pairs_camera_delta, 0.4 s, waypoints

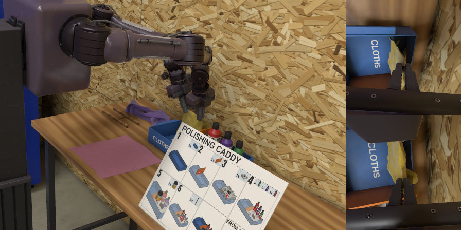R 110 8 1833, 4 79 61, 80 -40 46, 3. L 57 -23 1897, 26 91 33, 80 -39 46, 6. Base. Camera 846, 8 -92 -39

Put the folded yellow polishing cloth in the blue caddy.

R: position x=-21 y=+15 z=-7 rotation rx=+1.4 ry=+0.8 rz=-1.6 grip=-1 | L: position x=-20 y=+15 z=-8 rotation rx=+1.6 ry=+0.7 rz=-1.7 grip=-1 | base forward=+0 left=+0 turn_left=+0.0
